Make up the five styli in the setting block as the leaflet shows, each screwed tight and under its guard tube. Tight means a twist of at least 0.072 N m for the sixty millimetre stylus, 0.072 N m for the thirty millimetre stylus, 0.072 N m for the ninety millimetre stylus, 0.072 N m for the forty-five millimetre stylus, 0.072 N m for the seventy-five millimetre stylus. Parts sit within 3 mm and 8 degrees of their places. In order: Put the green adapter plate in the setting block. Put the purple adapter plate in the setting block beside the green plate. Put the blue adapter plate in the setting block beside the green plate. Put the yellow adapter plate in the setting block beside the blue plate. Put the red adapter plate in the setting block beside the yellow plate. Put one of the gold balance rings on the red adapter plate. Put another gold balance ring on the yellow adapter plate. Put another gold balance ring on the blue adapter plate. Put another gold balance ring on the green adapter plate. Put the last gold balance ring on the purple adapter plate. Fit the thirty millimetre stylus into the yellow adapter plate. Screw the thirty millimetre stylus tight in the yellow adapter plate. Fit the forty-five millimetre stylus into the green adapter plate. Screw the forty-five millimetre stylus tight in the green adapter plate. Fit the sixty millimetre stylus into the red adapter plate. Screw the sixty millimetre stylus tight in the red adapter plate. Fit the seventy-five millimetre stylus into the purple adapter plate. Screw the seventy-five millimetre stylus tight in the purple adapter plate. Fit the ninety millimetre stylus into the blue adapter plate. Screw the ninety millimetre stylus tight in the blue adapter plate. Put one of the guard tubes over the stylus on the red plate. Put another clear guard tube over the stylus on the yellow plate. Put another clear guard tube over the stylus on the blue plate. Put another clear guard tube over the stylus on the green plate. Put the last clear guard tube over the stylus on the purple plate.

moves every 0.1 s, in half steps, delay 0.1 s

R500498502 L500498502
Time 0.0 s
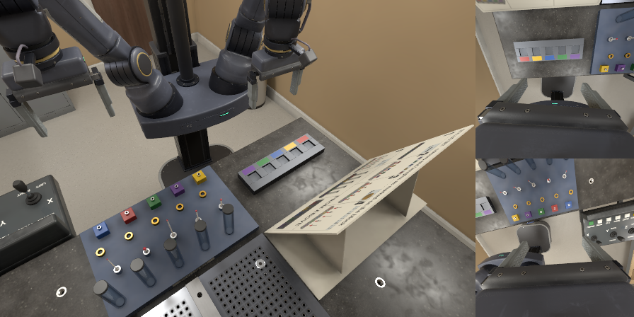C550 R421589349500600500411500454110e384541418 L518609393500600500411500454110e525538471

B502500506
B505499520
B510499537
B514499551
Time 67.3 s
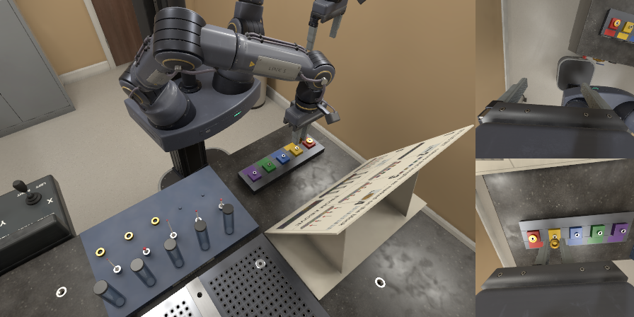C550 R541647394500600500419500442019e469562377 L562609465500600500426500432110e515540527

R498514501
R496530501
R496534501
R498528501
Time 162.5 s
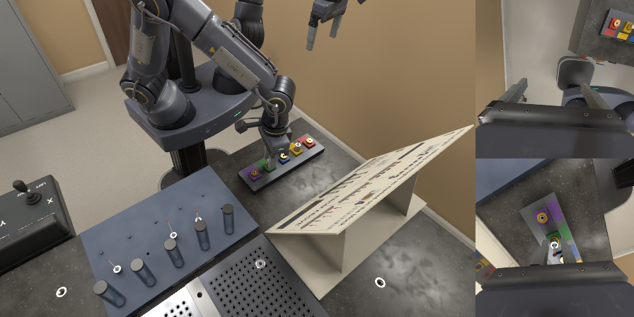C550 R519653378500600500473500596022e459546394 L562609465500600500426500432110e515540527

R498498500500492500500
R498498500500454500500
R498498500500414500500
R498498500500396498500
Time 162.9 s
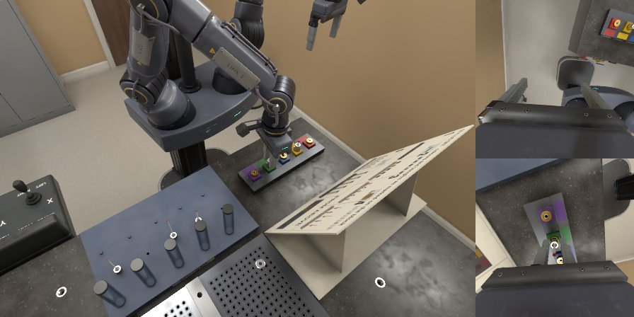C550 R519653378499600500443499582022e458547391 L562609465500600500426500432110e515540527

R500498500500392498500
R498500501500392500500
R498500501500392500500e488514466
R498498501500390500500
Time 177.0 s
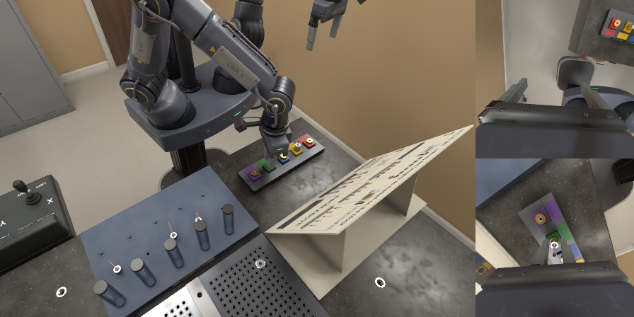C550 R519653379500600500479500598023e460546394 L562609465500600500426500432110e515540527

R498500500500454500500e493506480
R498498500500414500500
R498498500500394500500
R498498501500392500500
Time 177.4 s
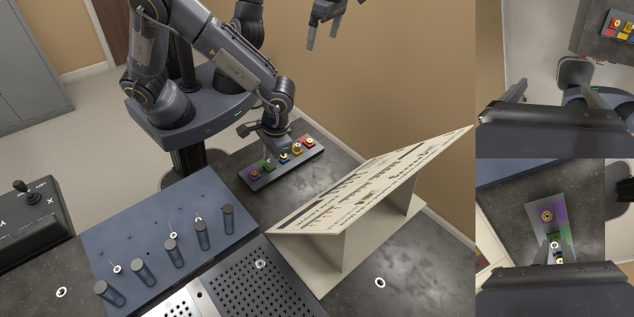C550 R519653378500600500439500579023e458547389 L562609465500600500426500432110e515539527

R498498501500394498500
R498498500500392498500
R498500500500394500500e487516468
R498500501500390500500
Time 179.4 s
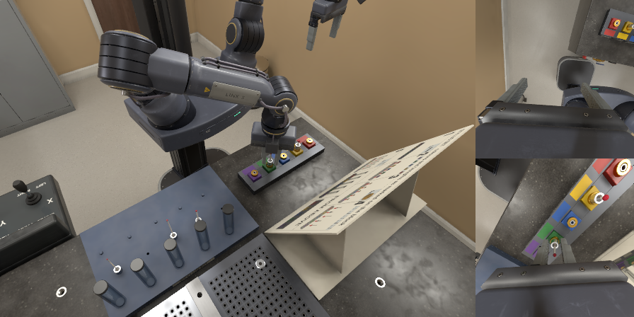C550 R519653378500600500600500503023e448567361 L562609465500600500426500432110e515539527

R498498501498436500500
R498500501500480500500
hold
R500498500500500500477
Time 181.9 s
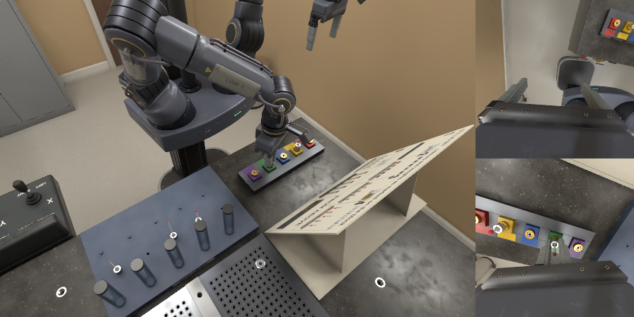C550 R519653378500600500432500427014e453552378 L562609465500600500426500432110e515539527

R498500501500604498500
R498500501500604500500e509490521
R498500500500602500500
R498500500500602500500
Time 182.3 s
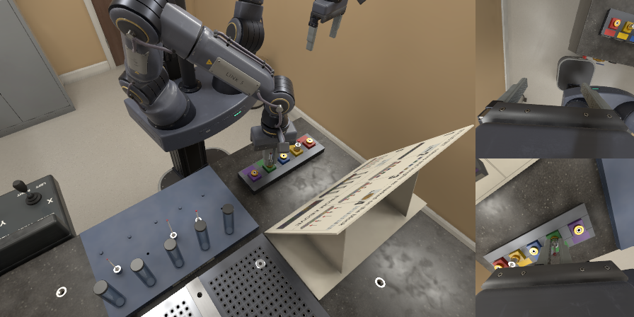C550 R519653378500600500400500497014e455550383 L562609465500600500426500432110e515540527

R498500501500602500500
R498500501498602500500
R498500501498604500500
R498500500500600500500
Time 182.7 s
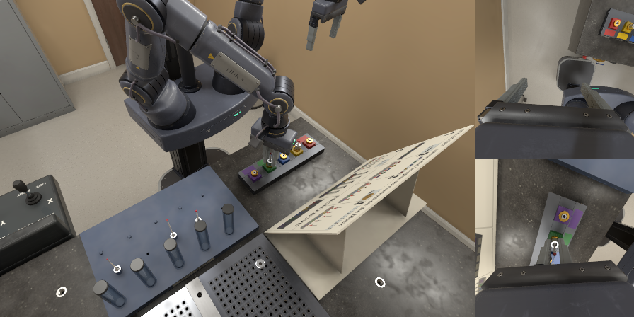C550 R519653378500600500426500568015e458547390 L562609465500600500426500432110e515540527

R498500500500576500500
R498500501500552500500e504498507
R498500501500530500500
R498500501500520500500
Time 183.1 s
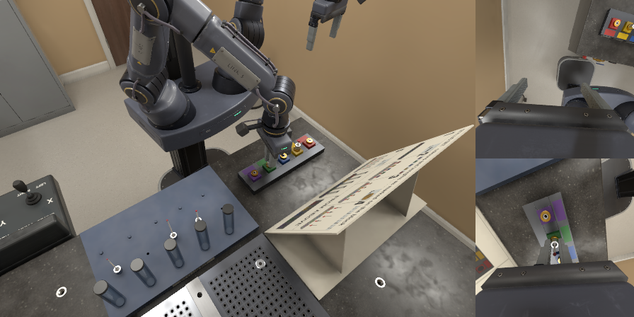C550 R519653378500600500468500595015e459546392 L562609465500600500426500432110e515540527

R498500501500510500500
hold
hold
R498500501500516500500
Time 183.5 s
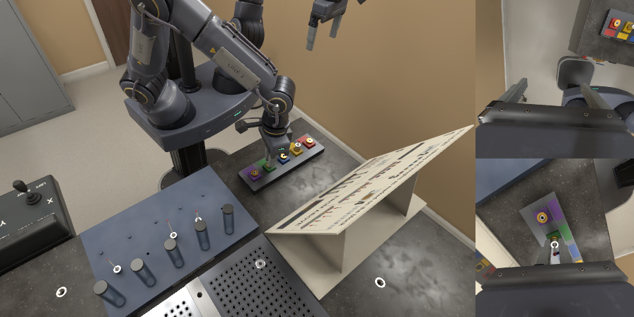C550 R519653378500600500474500597014e459546393 L562609465500600500426500432110e515540527

R498500501500530500500
R498500501500528500500
R498500501500520500500
hold
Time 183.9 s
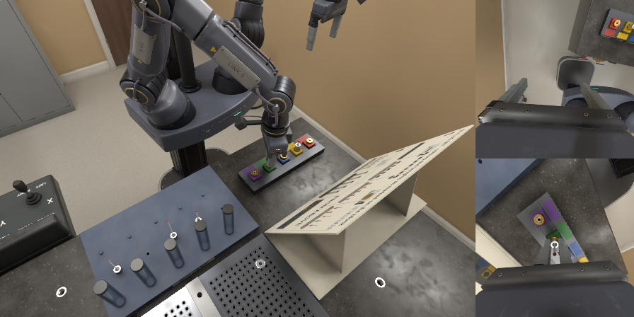C550 R519653378500600500491500600014e460546395 L562609465500600500426500432110e515540527

hold
R498500501500502500511
hold
hold
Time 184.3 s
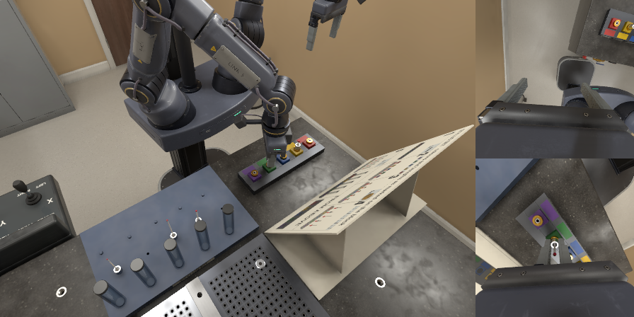C550 R519653378500600499494501600014e460546395 L562609465500600500426500432110e515540527

hold
R498496500500498498500
R498490500500484498500
R498482500500470500500
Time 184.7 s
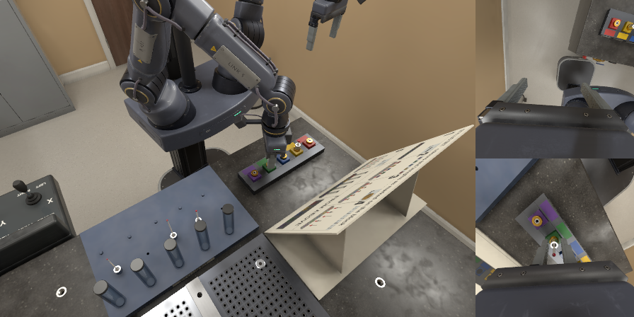C550 R519653378500600500492500600025e459545394 L562609465500600500426500432110e515540527

R498472500500464500500
R498464500500464500500
R498454500500462500500
R496448499500462500505
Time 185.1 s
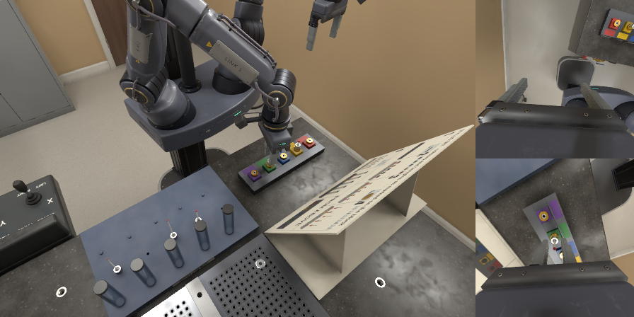C550 R519647378500600500465500594025e455544394 L562609465500600500426500432110e515540527

R486452490500464500500
R476458480500464500500
R464470470500464500500
R459482465500464500500
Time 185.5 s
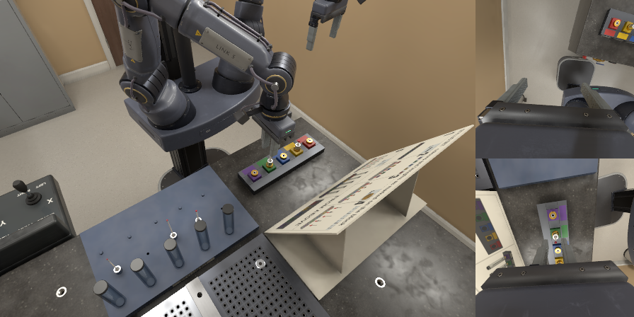C550 R516637375500600500440501580030e447542393 L562609465500600500426500432110e515540527

R456490462500462500500
R454494460500462502500
R454498462500464502500
R454500462500464500500
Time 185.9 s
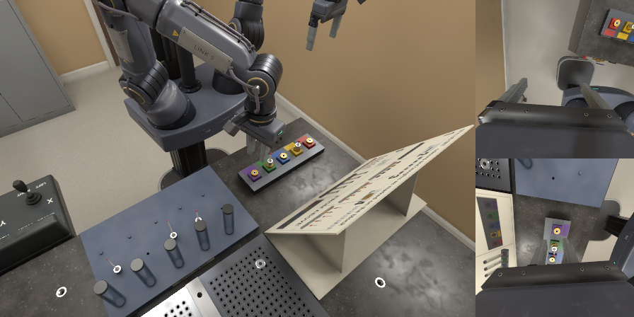C550 R506635367500600500420500560030e439541390 L562609465500600500426500432110e515540527

R456502462500464500500
R456500460500462500500
R454502460500462500500
R456502462500464500500
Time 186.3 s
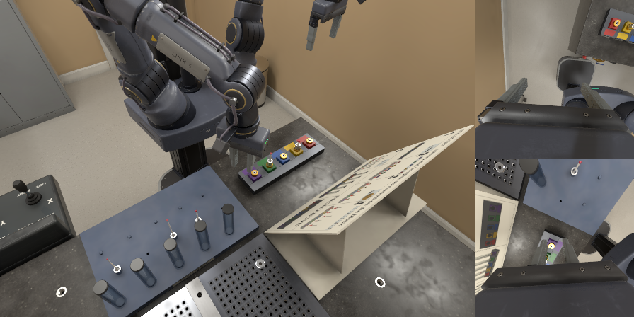C550 R496635358500600500406500535030e433541388 L562609465500600500426500432110e515540527

R454502462500462500500
R456500462500464500500
R454500460500464502500
R456502460500462502500
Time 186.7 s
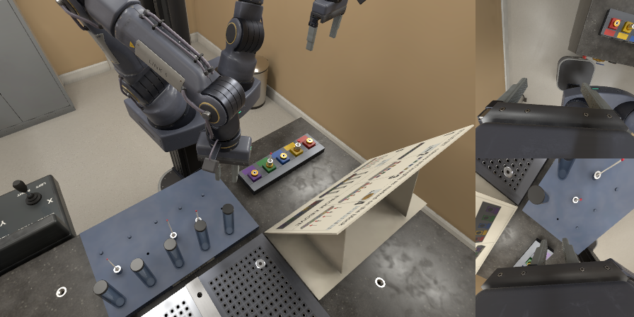C550 R487636349500600500400500508030e427542387 L562609465500600500426500432110e515540527

R456504462500462500500
R456506462500462500500
R457508465498464500500
R461510468498464500500
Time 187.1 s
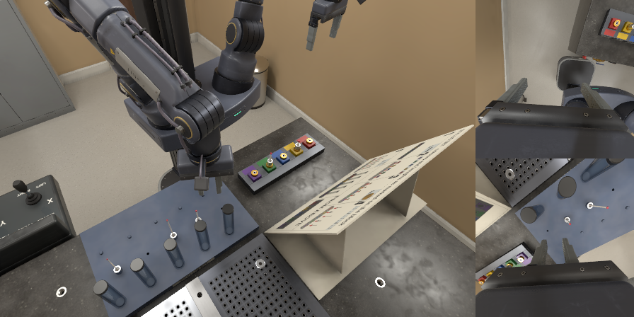C550 R477637341500600500402500479030e424543386 L562609465500600500426500432110e515540527

R469512474500462500500
R476514480500462500500
R486514490500462500500
R494512499500466500500
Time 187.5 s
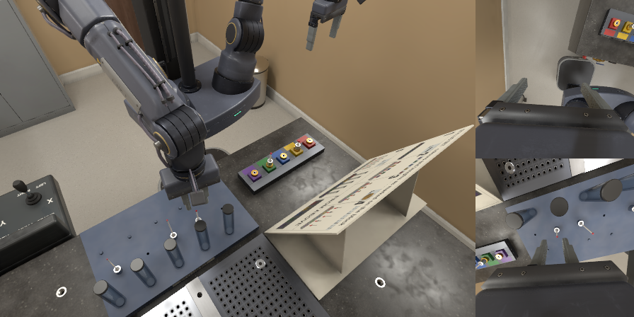C550 R471640335500600500412500453030e422544383 L562609465500600500426500432110e515539527

R498508501500480500500
R498506501
hold
hold
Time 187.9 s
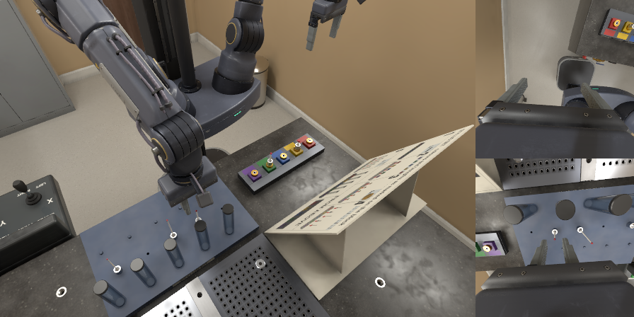C550 R471642335500600501419501442030e422545383 L562609465500600500426500432110e515540527

R500498500498500500500
hold
hold
R498518501e499508487
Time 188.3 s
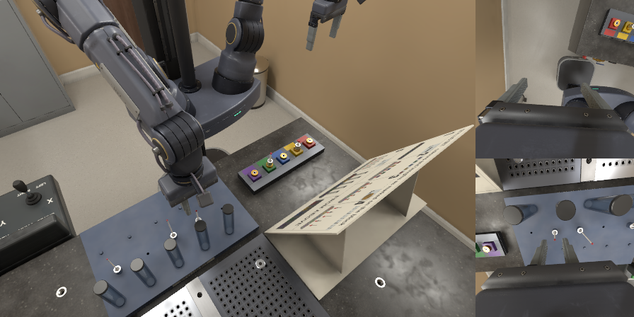C550 R471642335500600500419500442030e422544383 L562609465500600500426500432110e515540527

R500540502
R500560502
R500568502
R498556501500500500500
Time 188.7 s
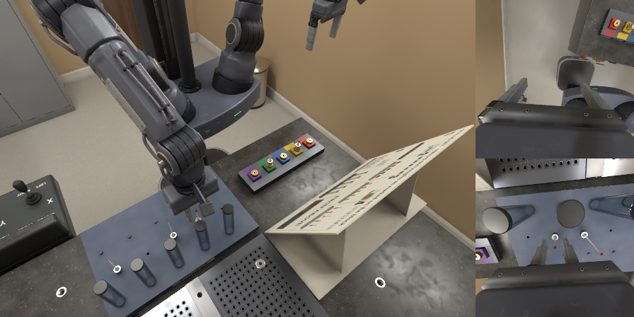C550 R471654335500600500419500442030e425548377 L562609465500600500426500432110e515539527

R498540501
R498520501
hold
hold
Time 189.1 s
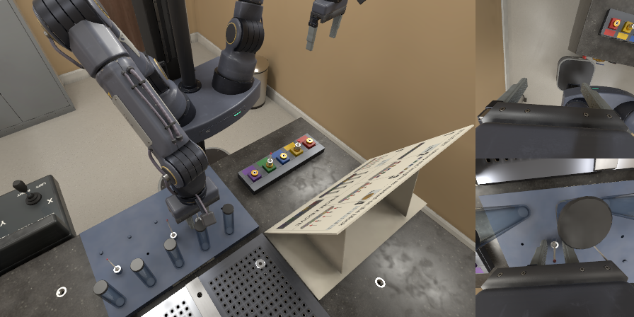C550 R471660335500600500419500442030e426550374 L562609465500600500426500432110e515539527

R500498500500500500470
hold
hold
hold
hold
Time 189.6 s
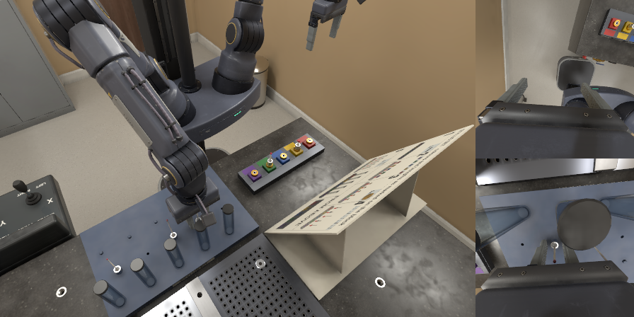C550 R471660335500600500419500442022e427550374 L562609465500600500426500432110e515539527

hold
R500498502
R500490502
R500478502
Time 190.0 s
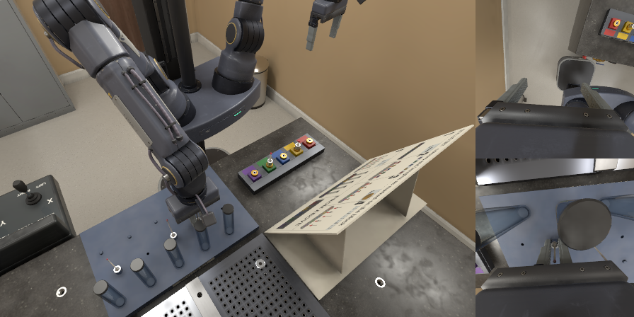C550 R471660335500600500419500442014e426550375 L562609465500600500426500432110e515539527

R500464502
R501454504500498500500
R508446510500484500500
R515444516500470500500
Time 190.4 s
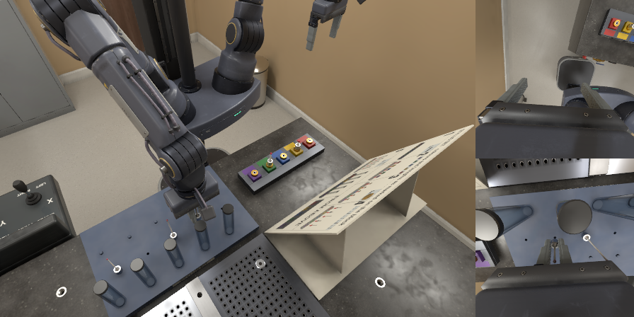C550 R472651335500600500420500440014e424547379 L562609465500600500426500432110e515539527

R525448523500464500500
R536454530500462500500
R542464537500462500500
R545474542500464500500
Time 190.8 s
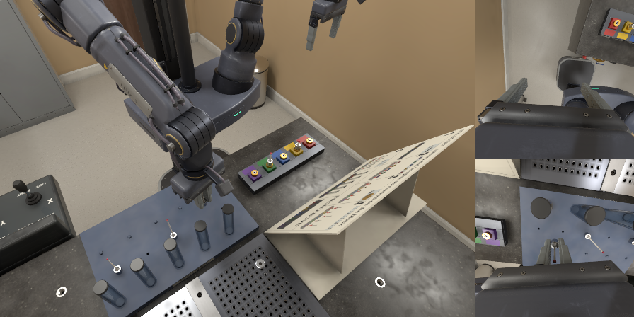C550 R478641341500600500439500421014e423545382 L562609465500600500426500432110e515539527

R549484545500464500500
R549490543500464500500
R551494544500462500500
R551498545500462500500
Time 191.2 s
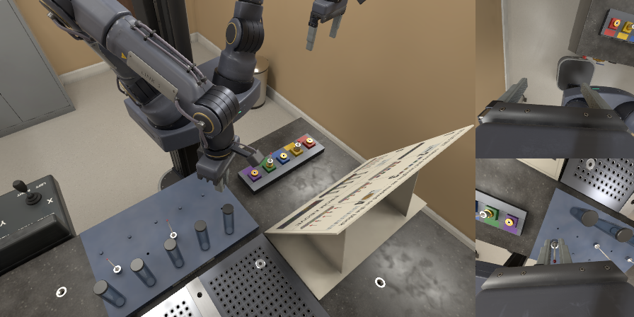C550 R489638350500600500463500407014e427545382 L562609465500600500426500432110e515539527

R549498545500464500500
R549498545500464498500
R549498543500464498500
R551496544500462500500
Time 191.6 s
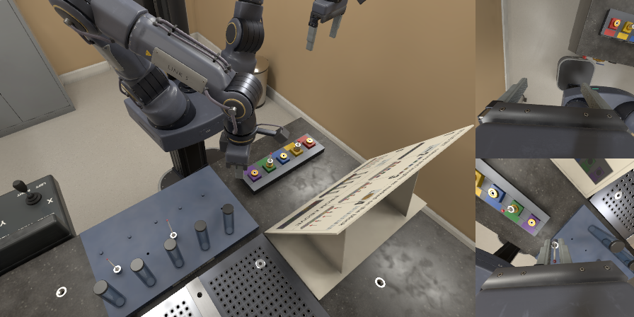C550 R500638359500600500491500400014e433546381 L562609465500600500426500432110e515539527

R549496543500464500500
R549498545500464500500
R549498545500464500500
R549496543500464498500
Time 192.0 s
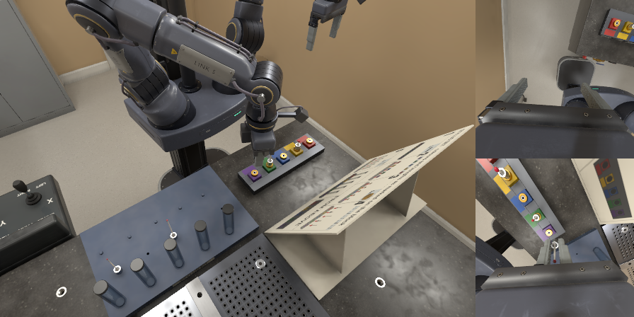C550 R512637369500600500519500402014e442548379 L562609465500600500426500432110e515539527

R549498543500462498500e538518489
R549498543500462500500
R549498543500464500500
R551496545500464498500
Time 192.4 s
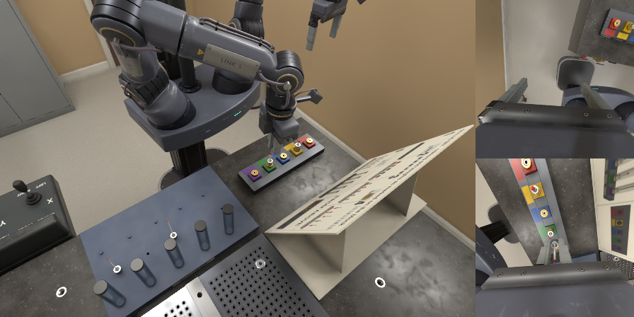C550 R523637378500600500545500411014e451552378 L562609465500600500426500432110e515540527

R551496545500464498500
R549498543500464500500
R549498543498462500500
R551500545499462498500
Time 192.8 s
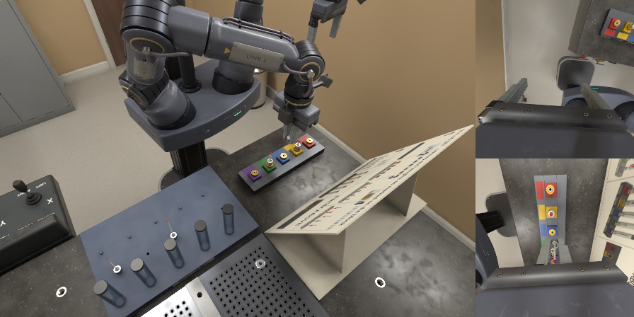C550 R534637387500600500568500427014e461556379 L562609465500600500426500432110e515540527

R549502545500462498500
R548508541500464500500
R544514540500464500500
R540520537500464500500
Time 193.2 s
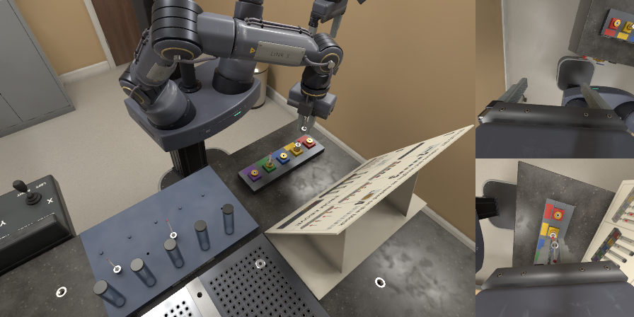C550 R545638397500600500586500449014e472561382 L562609465500600500426500432110e515540527

R531526526500464498500
R518530517500464498500
R508526508500464498500
R501518502500466500500
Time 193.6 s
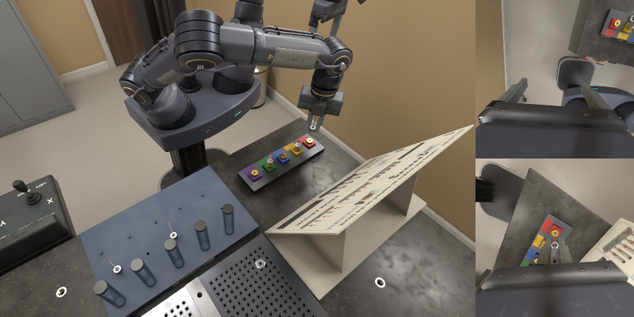C550 R552644402500600500597500475014e479566382 L562609465500600500426500432110e515540527

R496510499500478500500
R496506501
hold
hold
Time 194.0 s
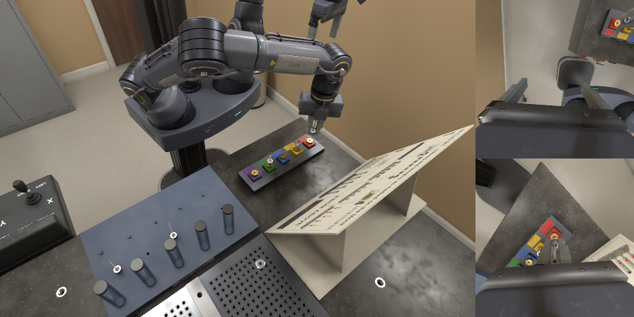C550 R552647402500600500599500488014e479568381 L562609465500600500426500432110e515540527

hold
hold
hold
R496498499
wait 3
R498514500
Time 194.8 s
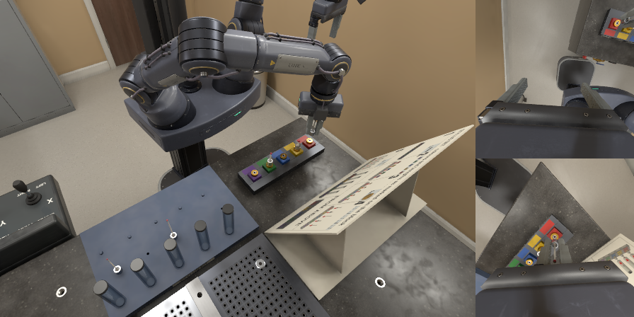C550 R552647402500600500599500488014e479567381 L562609465500600500426500432110e515540527

R496528501
R496528501e506516491
R498520500
R498510500
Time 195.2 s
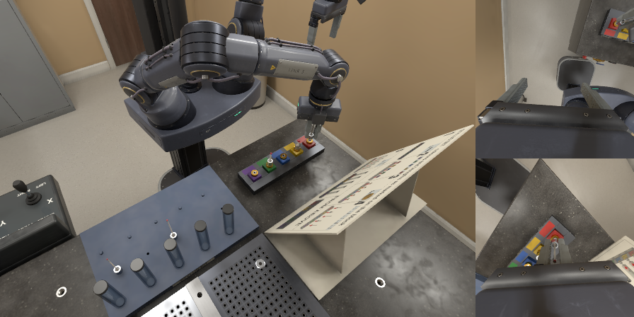C550 R552652402500600500599500488014e480570380 L562609465500600500426500432110e515540527

hold
hold
R498500501500542500500
R498500501500586500500
